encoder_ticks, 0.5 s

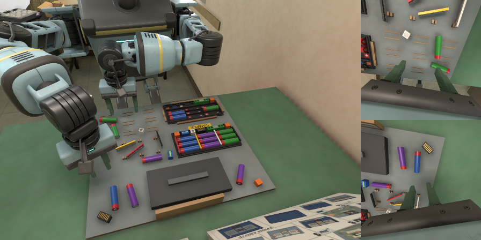R joints 140 18 -116 58 -64 83 17, 655 -180 96, 0 0 -100, 30 -95 0, 28. L joints 126 -1 -87 93 95 -93 -94, 414 -93 72, 0 0 -100, -15 -99 0, 75. Torso joints 343. Base. Camera 970 -78 546, -66 24 -71, 32 95 3
3644,2256,729,2710,1315,2997,2238,28,3483,2033,1060,3102,3124,991,974,75,343,0,0,2048

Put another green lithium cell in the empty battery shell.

3644,2257,729,2711,1315,2997,2238,28,3483,2033,1060,3101,3124,991,974,75,343,3,5,1985
